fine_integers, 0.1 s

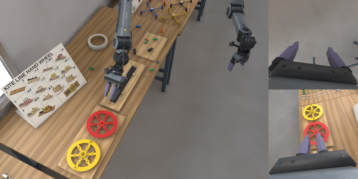R 374 -873 996, 43 -59 -68, -81 -59 0, 24. L 463 -19 860, 0 0 -100, 0 100 0, 94. Base. Camera 1114 -1108 2097, -52 27 -81, 47 88 0
37444,-87283,99559,23084,-11773,10049,2356,46278,-1858,86016,2,31412,-7,9400,0,0,0

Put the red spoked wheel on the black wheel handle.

38592,-90463,100140,22200,-11038,11370,2356,46269,-1841,86011,1,31416,-1,9400,-5,-3,3
